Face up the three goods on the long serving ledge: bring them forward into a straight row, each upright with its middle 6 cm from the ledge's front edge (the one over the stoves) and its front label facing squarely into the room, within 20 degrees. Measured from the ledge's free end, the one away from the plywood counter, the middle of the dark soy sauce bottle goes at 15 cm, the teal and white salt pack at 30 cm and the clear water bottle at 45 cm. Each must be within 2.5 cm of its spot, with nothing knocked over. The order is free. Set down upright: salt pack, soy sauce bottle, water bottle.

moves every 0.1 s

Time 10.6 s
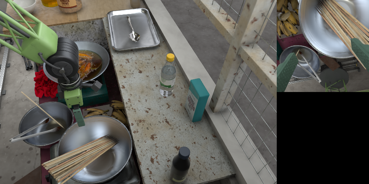C548 R448671379500600500525500403104e370524365

hold
B500496500
B500487500
B500475500
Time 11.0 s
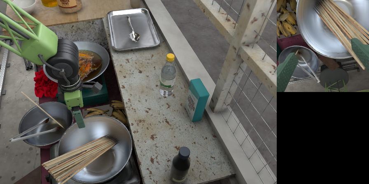C548 R449671376500600500525500403104e370524363

B500462499
B500452499
B500445500
B500442500
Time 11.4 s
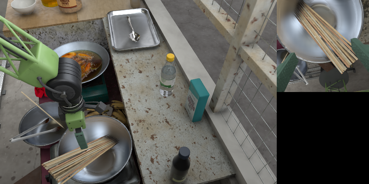C548 R454671357500600500524500403104e375524344

B500441500
B500444500
B500449500
B500457499
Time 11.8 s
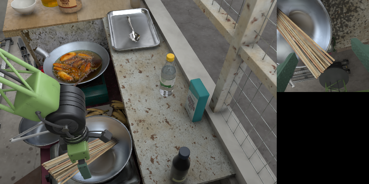C548 R460671334500600500524500403104e381524320

B500467499
B500479500
hold
hold
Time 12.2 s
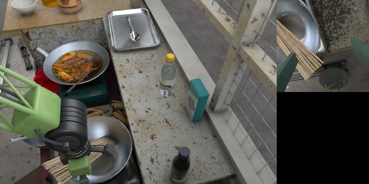C548 R462671324500600500524500403104e384524310

hold
hold
hold
hold
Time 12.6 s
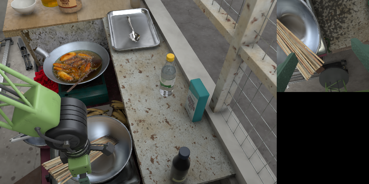C548 R462671324500600500524500403104e383524311

hold
R503499499500499498500
R506498498501499496500
R511497495502499492500
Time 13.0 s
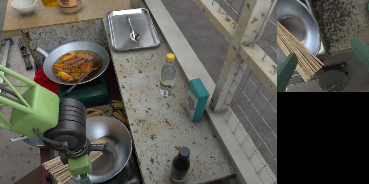C548 R464671324504600501525500403104e383524310

R516495493503500488500
R520494492504503485500
R524493492504506483500
R525493493504508483500
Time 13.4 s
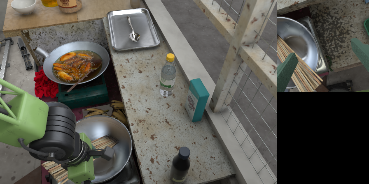C548 R473668320527596505520500402104e382520306

R525492493504508483500
R524493493503506485500
R522494493501504487500
R520494494501502488500
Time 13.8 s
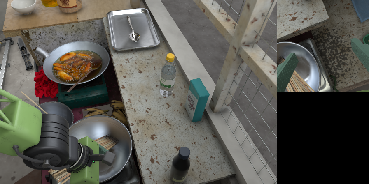C548 R482666317545589505512500401104e381519304

R518494496501499489500
R518494497502496490500
R518495498502494491500
R519495499502492491500
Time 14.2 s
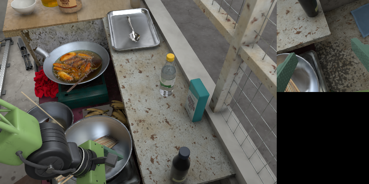C548 R491663316559580510517500402104e382521302

R521494498503489490500
R522494499503488490500
R522494499503486490500
R522493501504484490500
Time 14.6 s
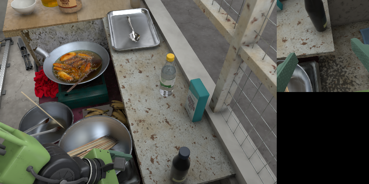C548 R500660316566570526536500407104e385525296

R523493501505483490500
R522494500505484491500
R522493501505484491500
R522493501506483491500
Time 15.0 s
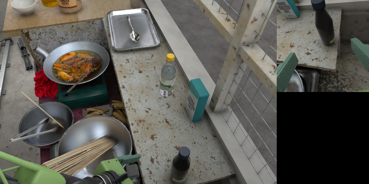C548 R510657316566559547558500418104e390533287

R523493501507483491500
R524493501507485492500
R524493501507487492500
R521494500507490493500
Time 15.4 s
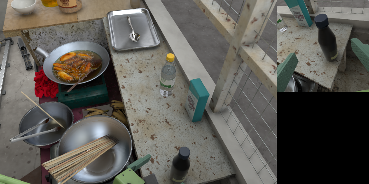C548 R520654317560546566574500433104e395546279

R515495499506494495500
R509496500504497497500
hold
hold
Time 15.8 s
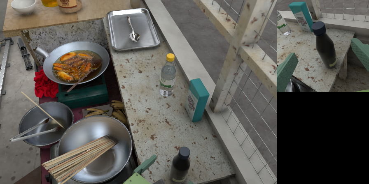C548 R523653317558541570577500436104e398553276

hold
R502499502499498500500
R504500503499496500500
R506501506498492501500
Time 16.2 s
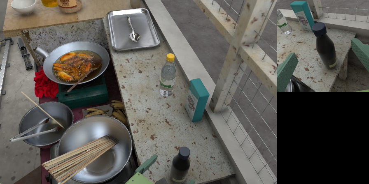C548 R524653317556542571579500438104e398554276

R508500509497489502500
R511501512496486502500
R512502513496484502488
R512502514496485502500
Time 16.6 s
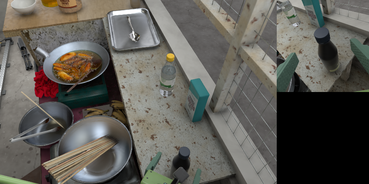C548 R529654322537548579591500458095e402568277

R511501515496487502477
R510500518497489501500
R509501519498492500479
R507501517499495500500
